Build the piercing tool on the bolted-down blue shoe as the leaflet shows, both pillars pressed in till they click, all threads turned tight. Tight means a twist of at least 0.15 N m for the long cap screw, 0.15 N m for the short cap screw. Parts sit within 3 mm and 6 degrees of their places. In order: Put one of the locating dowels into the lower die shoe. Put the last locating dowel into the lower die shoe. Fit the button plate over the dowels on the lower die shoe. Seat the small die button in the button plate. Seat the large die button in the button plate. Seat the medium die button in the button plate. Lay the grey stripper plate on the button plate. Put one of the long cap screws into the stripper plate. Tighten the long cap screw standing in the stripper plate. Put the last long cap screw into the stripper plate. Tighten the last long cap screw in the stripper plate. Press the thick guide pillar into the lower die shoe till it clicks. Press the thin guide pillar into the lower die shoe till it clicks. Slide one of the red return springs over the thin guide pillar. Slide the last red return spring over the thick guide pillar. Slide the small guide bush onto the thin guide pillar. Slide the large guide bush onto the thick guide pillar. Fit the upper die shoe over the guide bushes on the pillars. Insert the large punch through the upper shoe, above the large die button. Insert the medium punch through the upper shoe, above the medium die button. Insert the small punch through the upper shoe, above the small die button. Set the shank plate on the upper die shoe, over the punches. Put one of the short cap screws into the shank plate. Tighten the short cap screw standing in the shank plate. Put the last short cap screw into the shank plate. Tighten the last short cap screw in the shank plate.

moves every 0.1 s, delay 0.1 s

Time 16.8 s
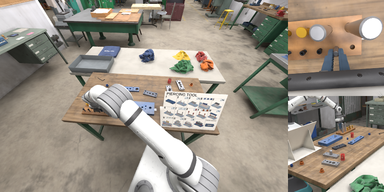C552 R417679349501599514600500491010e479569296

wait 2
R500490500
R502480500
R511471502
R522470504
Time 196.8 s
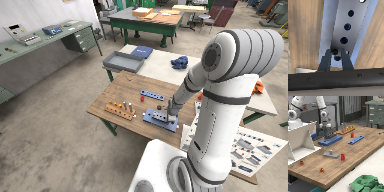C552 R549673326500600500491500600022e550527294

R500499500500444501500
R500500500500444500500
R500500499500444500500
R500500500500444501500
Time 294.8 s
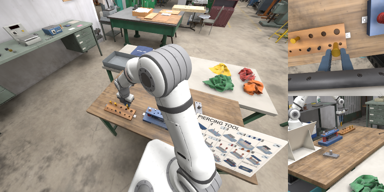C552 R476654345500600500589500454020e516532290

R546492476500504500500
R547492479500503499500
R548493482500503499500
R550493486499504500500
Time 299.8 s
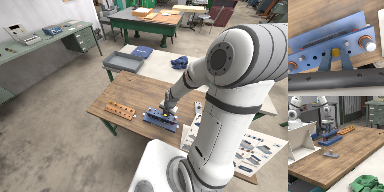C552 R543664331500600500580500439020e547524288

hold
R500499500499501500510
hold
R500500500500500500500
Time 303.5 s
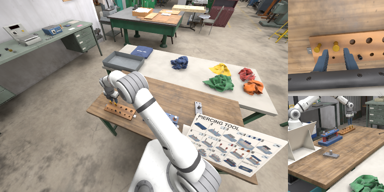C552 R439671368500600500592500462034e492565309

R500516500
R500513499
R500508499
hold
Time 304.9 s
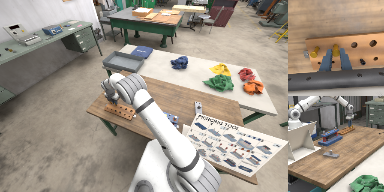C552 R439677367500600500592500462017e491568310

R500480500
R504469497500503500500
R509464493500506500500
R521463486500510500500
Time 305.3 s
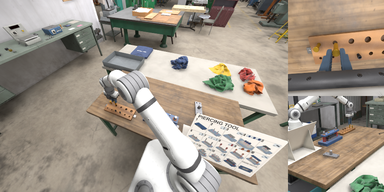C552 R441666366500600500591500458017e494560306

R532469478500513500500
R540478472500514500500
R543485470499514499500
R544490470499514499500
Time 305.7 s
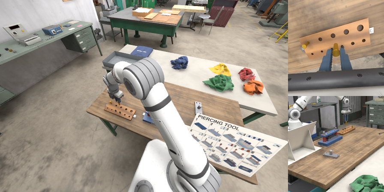C552 R456656355500600500581501441017e505543298

R545492471500515500500
R547492472500515500500
R548492474499514499500
R549493479499514499500
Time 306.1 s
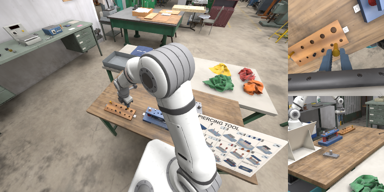C552 R476653343500600500566500425017e517531289

R550493482500515499500
R551492485500515500500
R552492488500514500500
R553492492500514499500
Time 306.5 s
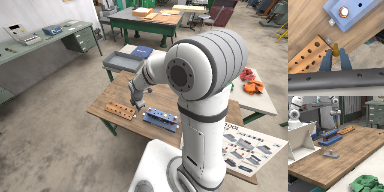C552 R498650337499600500548501412017e530523282

R553493495500514499500
R554493497500515499500
R554494498500515499500
R551498498500514500500
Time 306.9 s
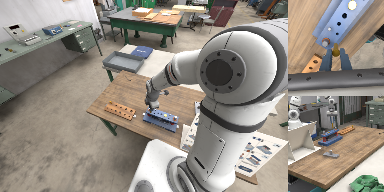C552 R521647335500600500527500404017e541519276

R546502499500512500500
R532506499499509499500
R518508500499506499500
R507506501
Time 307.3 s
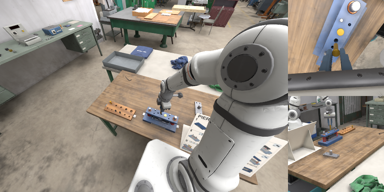C552 R536649334500600500513500401017e546519276

hold
R500500500
hold
hold
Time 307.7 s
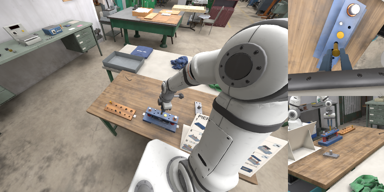C552 R536650334500600500513500401017e546519277

R500502500
R500504499
R500505499
R500505500
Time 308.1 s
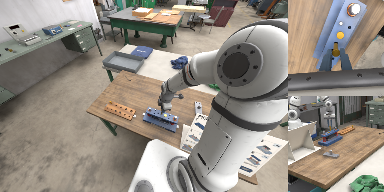C552 R536651334500600500513500401017e546519278

R500506500
R500506500
R500505499
R500505500
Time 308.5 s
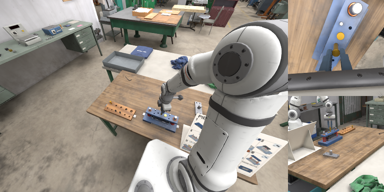C552 R536654334500600500513500401017e545520280

R500506500
R500506500
R500505499
R500505499
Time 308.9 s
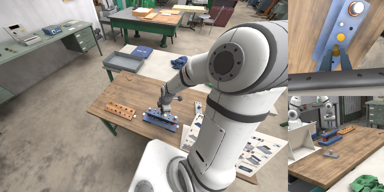C552 R536656334500600500513500401017e545521282

R500505500
R500505500499500500500
R500505500
R500506500
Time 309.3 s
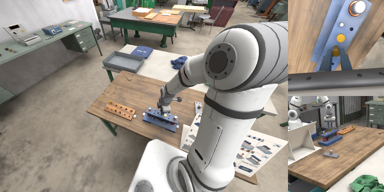C552 R536659334500600499513499401017e545522285

R500506500
R500505500
R500505500
R500505500
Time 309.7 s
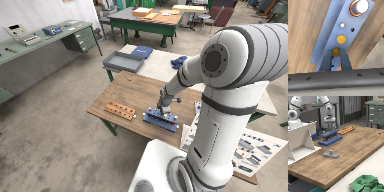C552 R536661334500600499513499401017e544523287

R500505500
R500505500
R500506500
R500505500
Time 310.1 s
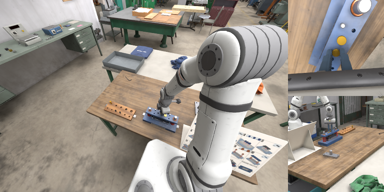C552 R536664334500600499513499401017e544525289

hold
hold
R500500500500500500510
hold
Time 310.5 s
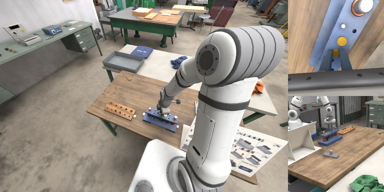C552 R536664334500600499513499401018e544525290

hold
hold
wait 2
R500489500
R497478501500499500500
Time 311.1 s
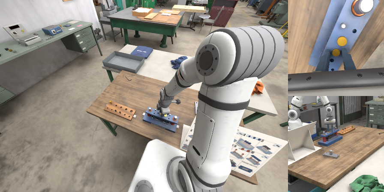C552 R536664334500600499513499401027e544524288

R485470505500495500500
R471471509500490500504
R458481515500487500500
R450493517500486500500
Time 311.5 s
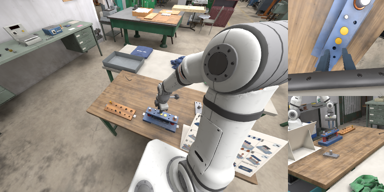C552 R528652337500600499523499403027e541521282

R448503519500486500500
R447507519500486500500
R448509518500486501500
R448509518500486501500
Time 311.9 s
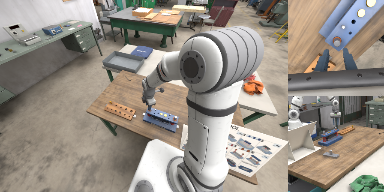C552 R505653345501600499543499410031e529527290

R448509518500486501500
R448509518501486501500
R448508518501487501500
R448508518500487501500
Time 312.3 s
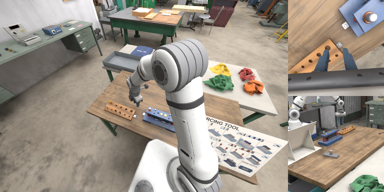C552 R483657353501600500560499420031e517536297

R448509519500486501500
R448509519500486500500
R448508518500486500500
R448508518501486501500
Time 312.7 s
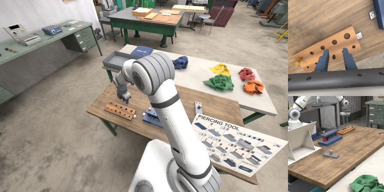C552 R460661361501600499575499434031e504548303

R448509518501487501500
R448510518500487501500
R451513518500487501500
R457516516500488501500
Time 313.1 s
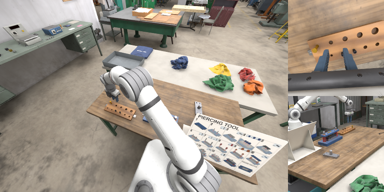C552 R438665368501600499587499451031e492566308

R470516511501491501500
R484513505501494501500
R494507502
R499502501
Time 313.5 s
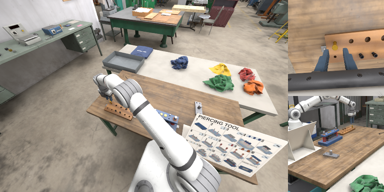C552 R427671372500600500592500462031e486577311

R500500501500500500500
hold
hold
R501506500
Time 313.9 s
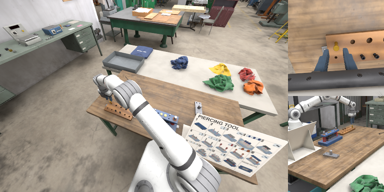C552 R427671372500600500592500462031e486577311

R501513500
R500515500
R500513500
R500507499
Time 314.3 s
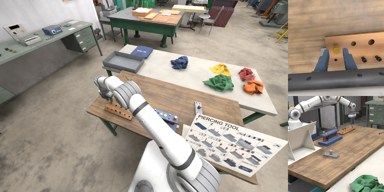C552 R427676372500600500592500462031e486580311

hold
R500500500
R500500500500500500468
hold
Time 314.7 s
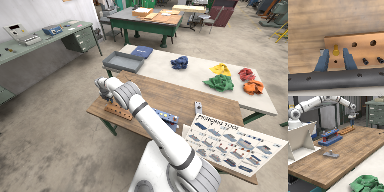C552 R427677372500600500592500462031e485580312

hold
hold
hold
hold
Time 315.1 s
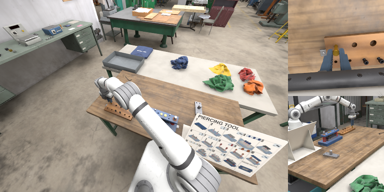C552 R427677372500600500592500462014e485580312

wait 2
R500490500
R501480500
R506472496500502500500
R513469491500506500500
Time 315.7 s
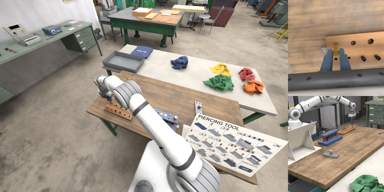C552 R428670372500600500592500461014e487575310

R524470484500511500500
R535475476500514500500
R541481472500516500500
R542485471500517499500
